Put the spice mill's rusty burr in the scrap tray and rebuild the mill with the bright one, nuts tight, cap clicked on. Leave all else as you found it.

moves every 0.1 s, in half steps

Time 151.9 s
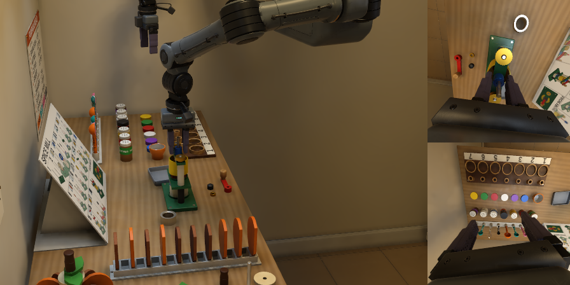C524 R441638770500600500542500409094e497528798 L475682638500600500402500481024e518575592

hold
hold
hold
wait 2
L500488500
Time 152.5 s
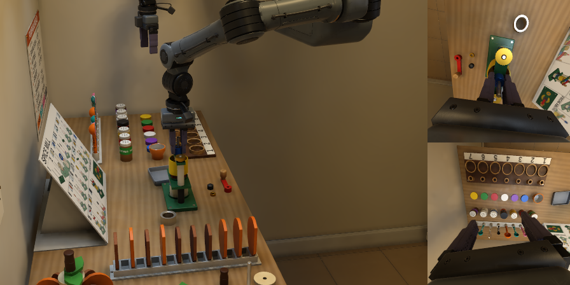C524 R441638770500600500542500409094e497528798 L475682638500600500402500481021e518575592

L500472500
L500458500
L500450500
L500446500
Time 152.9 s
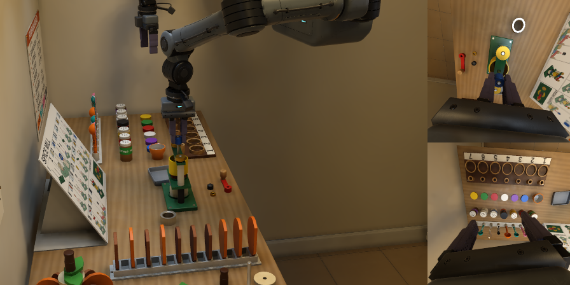C524 R441638770500600500542500409094e497528798 L475672638499600500402499481021e518570589

L500444500
L504444499
L512446496
L528464494
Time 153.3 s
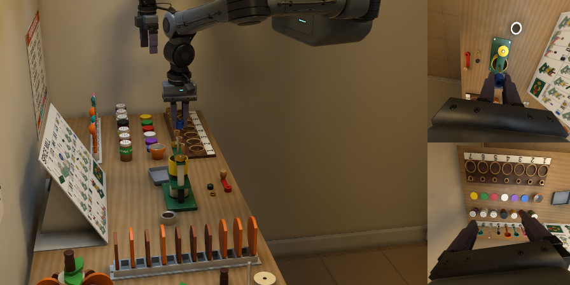C524 R441638770500600500542500409094e497528798 L477660638499600500402499481021e520562586

L545484493
L567506488
L581524483e526508459
L579548484
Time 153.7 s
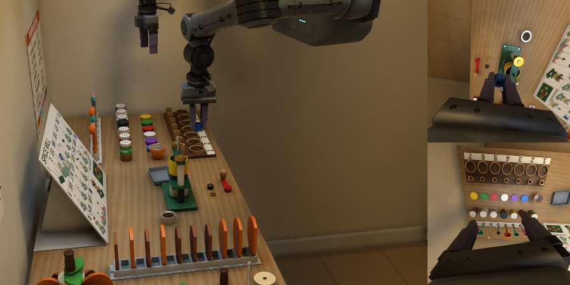C524 R441638769500600500542500409094e498528798 L492663635499600500402499481021e525562578

L569568487
L554584491
L538592493
L522598496e502558506
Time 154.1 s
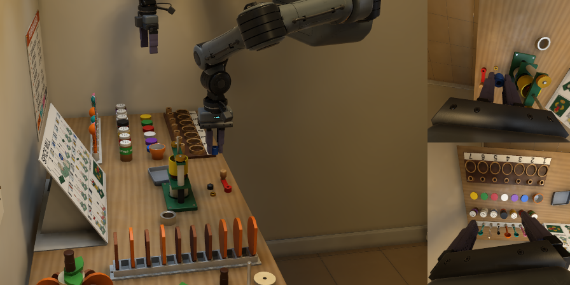C524 R441638770500600500542500409094e497528798 L503682633500600500402500481021e528574574

L513600497
L506598498
L503598500
L500598500
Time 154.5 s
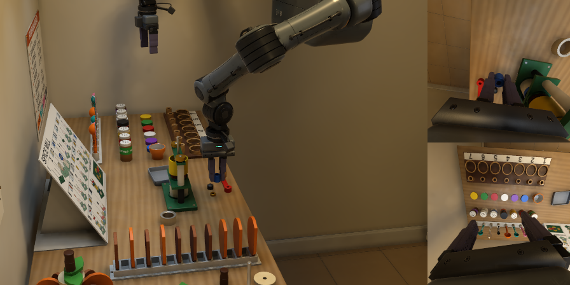C524 R441638769500600500542500409094e497528798 L504704633500600500402500481021e528588578

L500592500e501554527
L500572500e500540526
L499548498
L499528498
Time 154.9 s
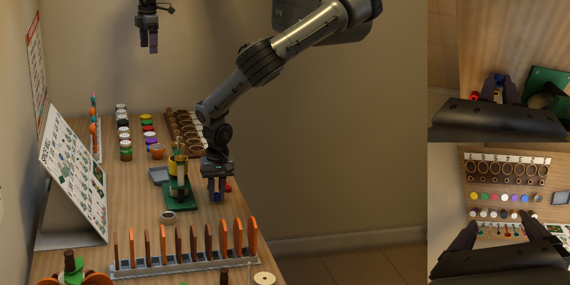C524 R441638770500600500542500409094e497528798 L504719632500600500402500481021e529598583

L500516500500500500515
hold
hold
hold
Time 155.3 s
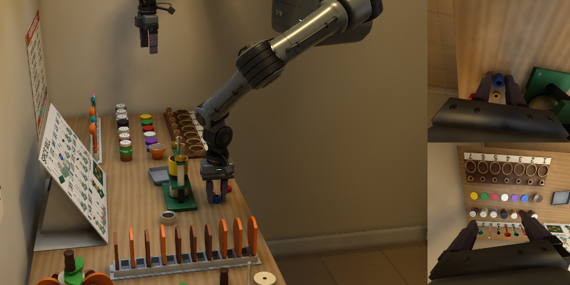C524 R441638770500600500542500409094e497528798 L504720633500600500402500481032e529599584

hold
hold
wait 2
L500486500
L500466500500504500500
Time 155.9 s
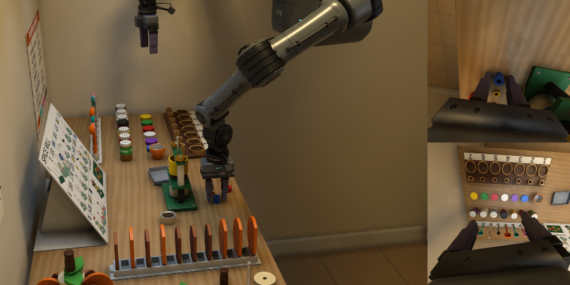C524 R441638770500600500542500409094e497528798 L504718633500600500402500482036e529598584

L499438498500516500500
L499414498500528500500e487434480
L496402498500534500500e485420481
L490398497499534498500
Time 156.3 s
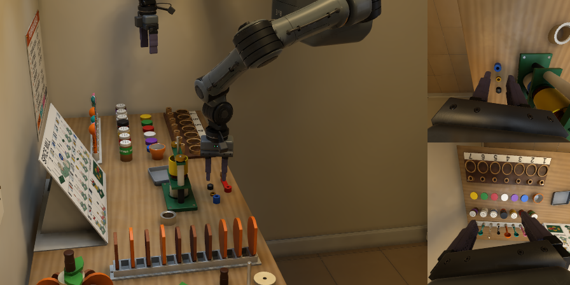C524 R441638769500600500542500409094e498528798 L504701632499600500400499500036e527585579

L481398495499534498500
L468402492500536500506
L453412488500536500500
L438426485499536498500
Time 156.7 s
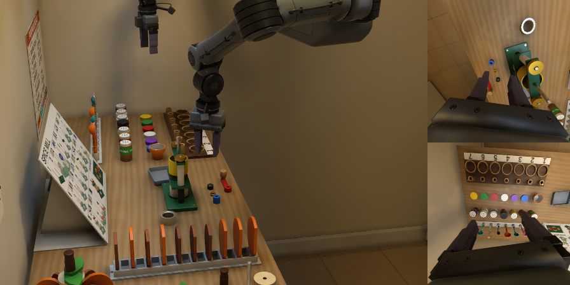C524 R441638769500600500542500409094e498528798 L495678630499600500405499530042e526569577

L422448482499534498500e486450518
L418472480500532500500e484470525
L436498484500526500500e484490525
L457520490500518500500
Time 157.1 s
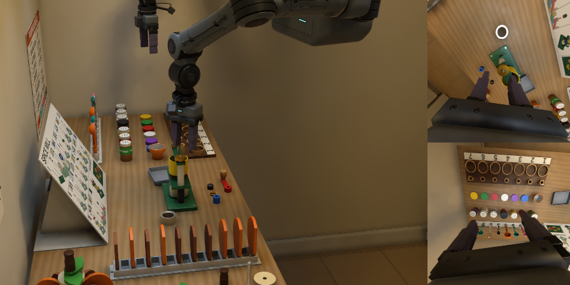C524 R441638769500600500542500409094e497528798 L480673626500600500414500550042e523562582

L476540496500518500500
L493552498500518500500
L500540500500514500500
L500522500500514500500
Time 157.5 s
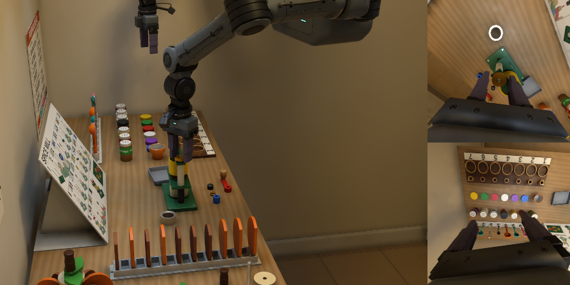C524 R441638770500600500542500409094e497528798 L478682626500600500421500561042e520567585

L497508500501544502500
L500502500500580500500
L500498500498596501500e495486506
L500500500500598500500e500502497
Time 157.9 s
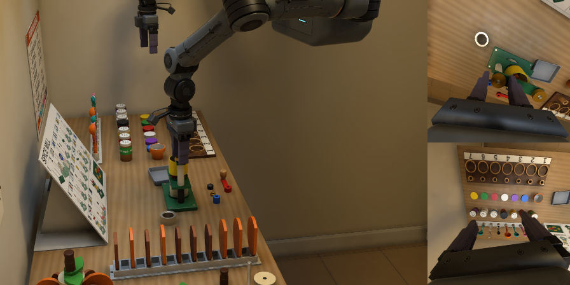C524 R441638770500600500542500409094e497528798 L478683626500600500469500595042e519565587

L502500499500596500500
L500498500500598500500e498494501
L500500500500598500500e500502497
L500502500500598500500e500504497
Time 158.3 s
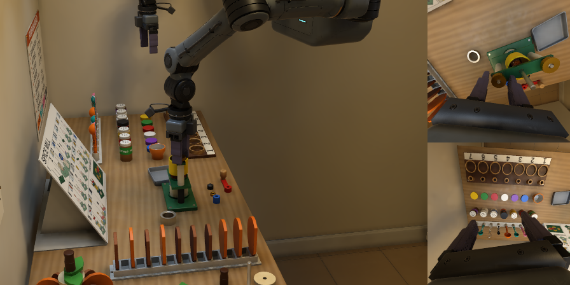C524 R441638770500600500542500409094e497528798 L478683626500600500542500591042e519565587

L500500500500598500500e500502497
L500500500500598500500e500502497
L500500500500598500500e498496501
L500500500500598500500e500500500
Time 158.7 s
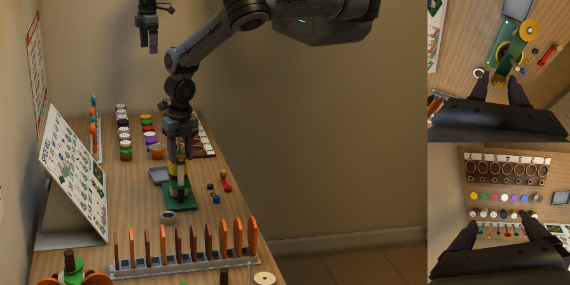C524 R441638770500600500542500409094e498528798 L478683626500600500593500537042e519565587

L500500500500598500500e502506496
L502500499500598500500e500498500
L500500500500598500500
L498500501500590500500
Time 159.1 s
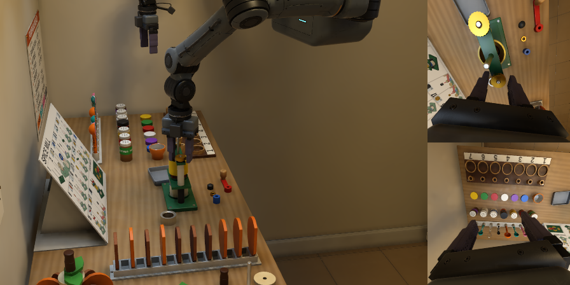C524 R441638770500600500542500409094e497528798 L478683626500600500594500465042e519564588

L500500500500556500500
hold
L500500500500502500500
L498500501500500500460
